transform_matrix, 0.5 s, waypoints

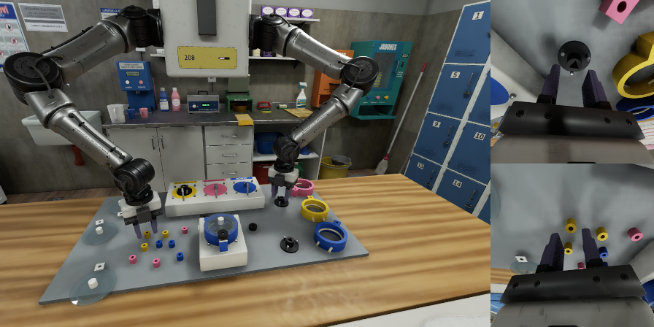R 443 -212 52, 0 0 -100, -35 94 0, 31. L 335 231 59, 0 0 -100, 63 78 0, 37. Base. Camera 1000 -38 504, -89 18 -42, 19 98 2
right matrix: -0.939 -0.345 -0.002 0.443 -0.345 0.939 0.003 -0.212 0.001 0.003 -1.000 0.052; gripper: 0.031
left matrix: -0.776 0.630 0.000 0.335 0.630 0.776 0.000 0.231 0.000 0.000 -1.000 0.059; gripper: 0.037
base: 0.000 0.000 0.000

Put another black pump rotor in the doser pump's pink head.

right matrix: -0.939 -0.344 -0.001 0.443 -0.344 0.939 0.003 -0.212 0.000 0.003 -1.000 0.051
left matrix: -0.771 0.637 0.000 0.336 0.637 0.771 0.000 0.232 0.000 0.000 -1.000 0.032
